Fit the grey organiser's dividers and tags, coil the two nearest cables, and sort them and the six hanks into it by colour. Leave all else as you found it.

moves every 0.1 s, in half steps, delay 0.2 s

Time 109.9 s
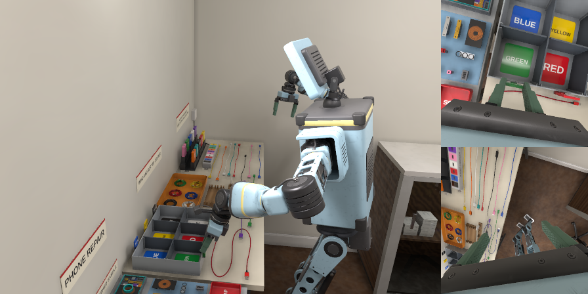C520 R593632739485598491591517539110e669613742 L493697524462592504511500599035e561614471

hold
hold
hold
hold
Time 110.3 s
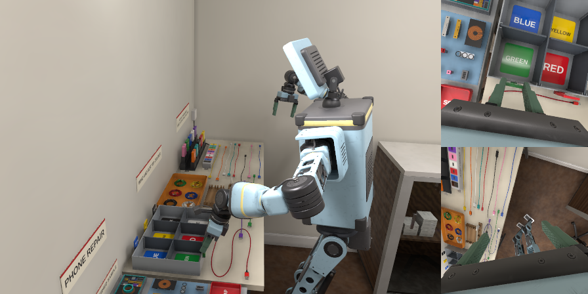C520 R593632739486599491591517539110e669613742 L493697524463593504511500599035e561614471

L499500501500500500516
hold
hold
hold
hold
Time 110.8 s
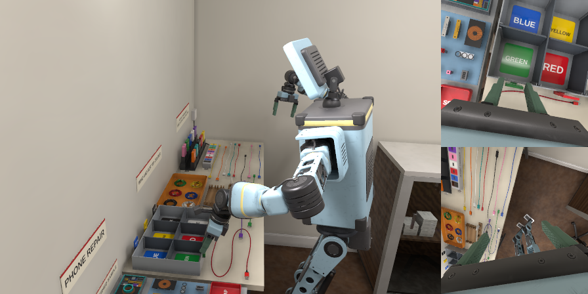C520 R593632739485599491591517539110e669613742 L492697524463593504511500599051e561614471

hold
hold
hold
L506466500
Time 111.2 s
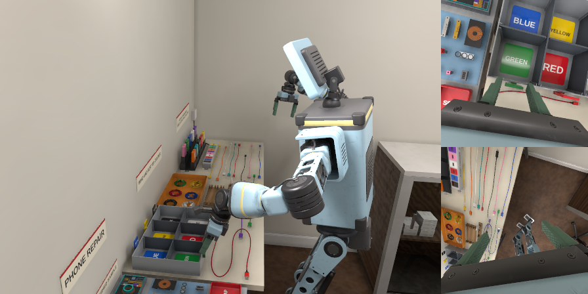C520 R593632739485599491591517539110e669613742 L492697524463593504511500599051e561614471

L513434506
L518440537
L518468573
L516490595
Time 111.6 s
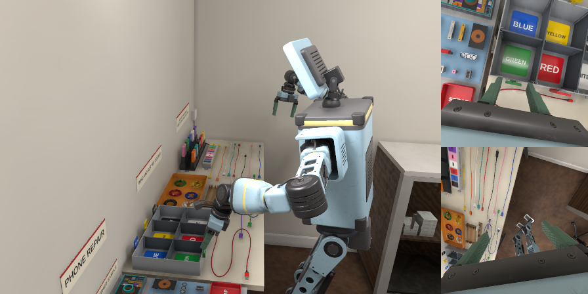C520 R593632739485599491591517539110e669613742 L494688525462593504511500599051e564613470

L515500603500500500497
L517506604500500500497
L518506605
L518506605
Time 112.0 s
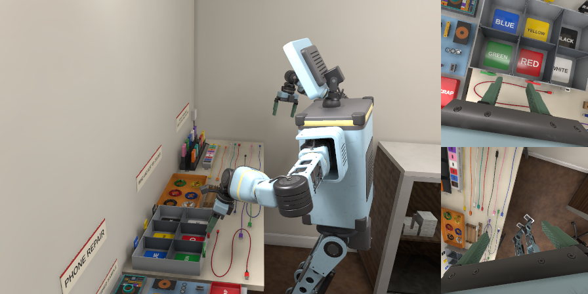C520 R592633739486599491591517539110e669613742 L498686546463593504511500599048e548617477

L517506604e409526577
L515506605e411520587
L515504605
L518506605500500500500
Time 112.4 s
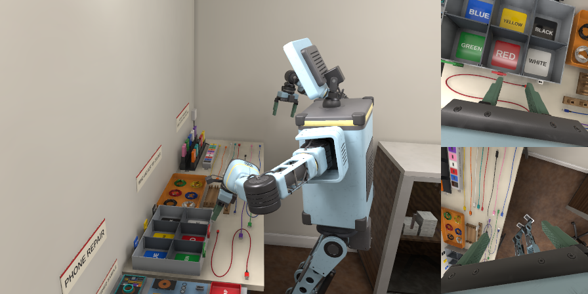C520 R593632739486599491591517539110e669613742 L502687568463593504511500599048e528622493

L520506604
L518504602
L517504604500500500497
L517506604e462514614
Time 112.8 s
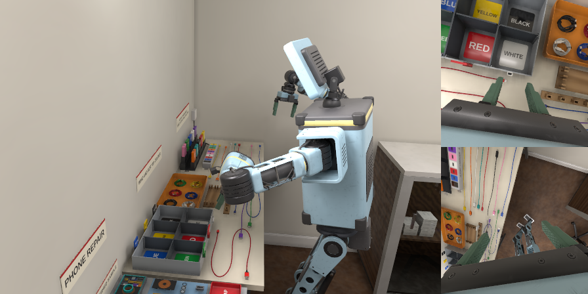C520 R593633739486599491591517539110e669613742 L506689590463593504511500599048e514628516

L518506605
L518506605
L518504602
L518506602
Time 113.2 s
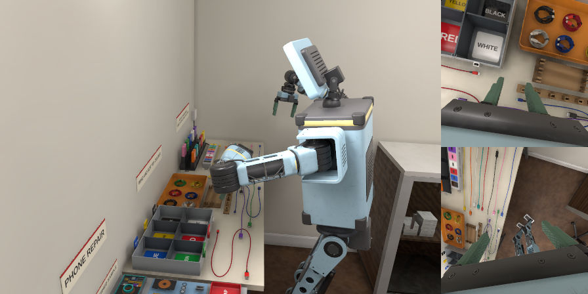C520 R593633739486599491591517539110e669613742 L510690613463593503511501599045e508631541

L518506602
L517504604
L517504604
L520504604
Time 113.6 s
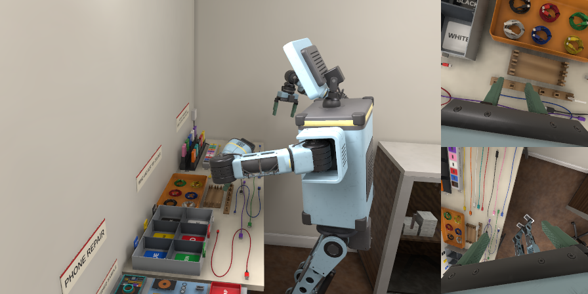C520 R593632739486599491591517539110e669613742 L514691635463593503511501599045e509633564

L520506604501500501497
L518506602
L517506604
L517504604
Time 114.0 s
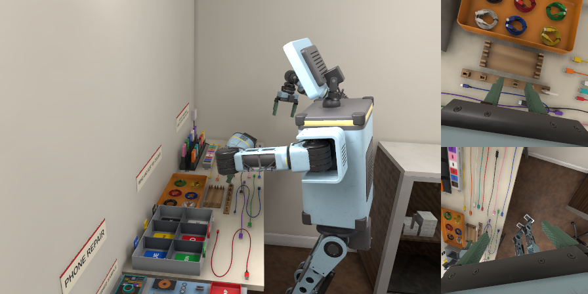C520 R593632739486599491591517539110e669613742 L518692658463593503510501599042e516634585

L516504595
L510502558
L503500521
hold
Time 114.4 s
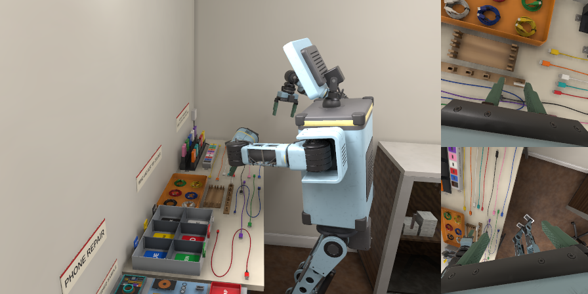C520 R593633739486599491591517539110e669613742 L521693678463593503510501599042e527634602

L497500497
hold
hold
L499522499
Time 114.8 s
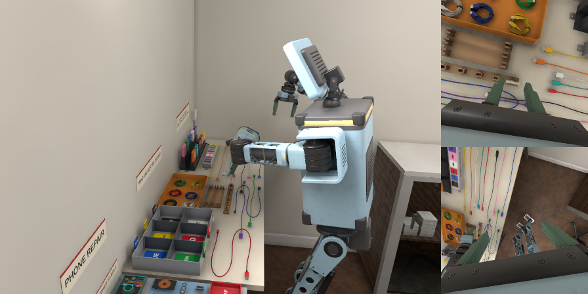C520 R592632739486599491591517539110e669613742 L521693679462593504511500599042e527634602

L496542499
L497548500
L499540501
L501538501
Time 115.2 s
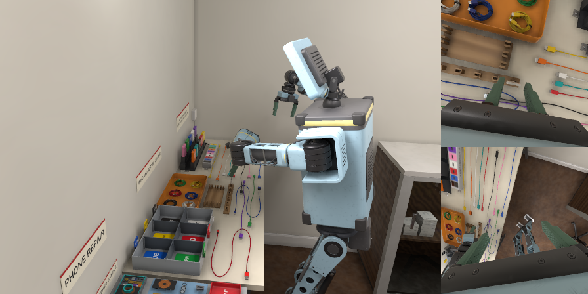C520 R593633739486599491591517539110e669613742 L521699679462593503511501599042e528637602

L500534500
L500520500
hold
L500500500
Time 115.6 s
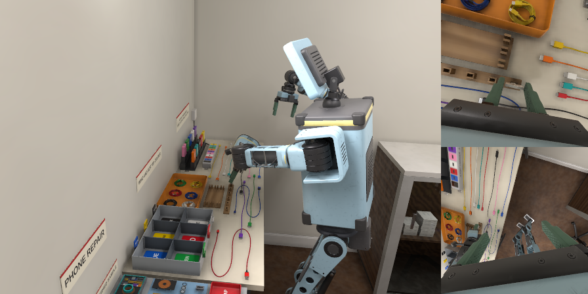C520 R593632739486599491591517539110e669613742 L521707679462593503511501599042e530640603

L500500500500500500460
L500500500499500499460
L500500500500500500461
hold
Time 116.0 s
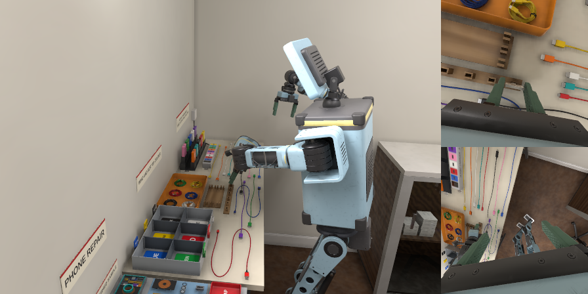C520 R593632739485599491591517539110e669613742 L521707679463593503511501599035e530640603

hold
hold
L500482500
L500462500
L500438500e489476498
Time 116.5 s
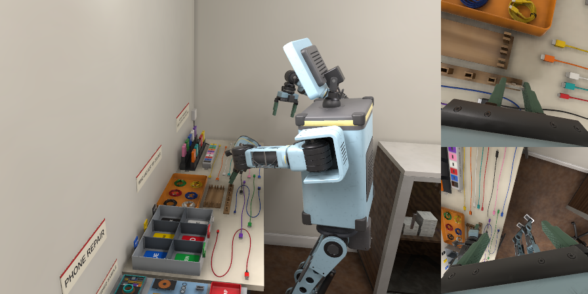C520 R593632739486599491591517539110e669613742 L521707679462593504511501599035e530639602

L500426497499500499500
L496420483
L491426462
L485452433
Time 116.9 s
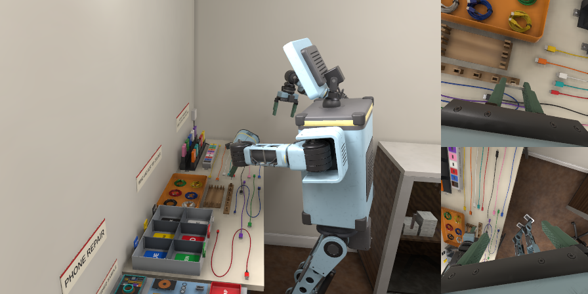C520 R593632739485599491591517539110e669613742 L521693679463593503511501599035e526633601

L478478408
L475494397
L476498395
L476500395e464506400
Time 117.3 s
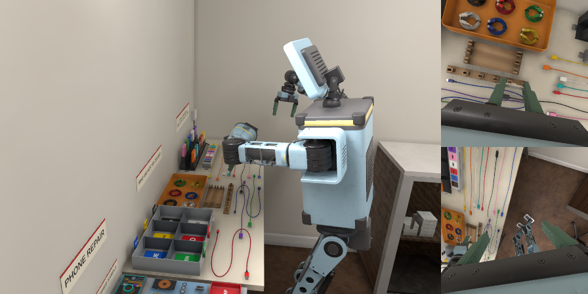C520 R593633739485599491591517539110e669613742 L517684663462593504511500599035e515629584

L476502395
L476502395
L476500395500500500500
L476500395
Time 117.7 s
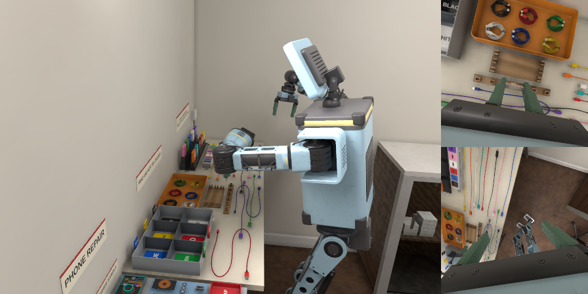C520 R593633739485599491591517539110e669613742 L512684640462593504511501599035e508630562

L479500395
L478500396
L476500395
L476500395
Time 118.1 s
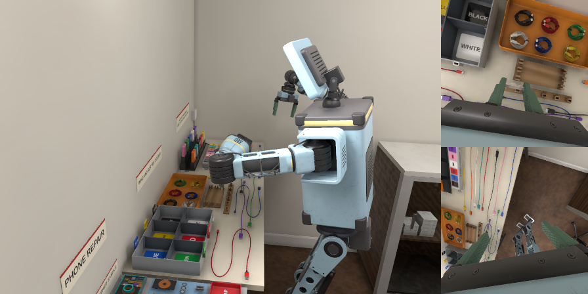C520 R593632739485598491591517539110e669613742 L507683618462593504511500599035e508628538

L476500398
L478506402
L480514409
L485532433
